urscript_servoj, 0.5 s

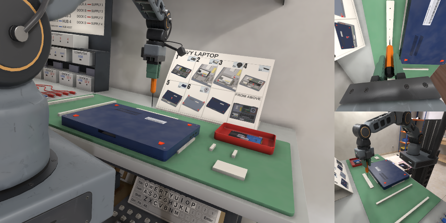R joints -22 51 57 0 71 -91, 614 223 161, 0 1 -100, -92 -39 0, 18. Torso joints 540. Base. Camera -9 -317 257, 78 57 -27, 61 -78 12
servoj([-0.3817, 0.8954, 0.9997, 0.0052, 1.2449, -1.5930])
rq_move(207)
set_torso([0.540])
set_base([0.000, 0.000, 0.0000])

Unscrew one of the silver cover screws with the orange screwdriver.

servoj([-0.3769, 0.9163, 0.9874, 0.0047, 1.2353, -1.3396])
rq_move(232)
set_base([0.000, 0.000, 0.0001])
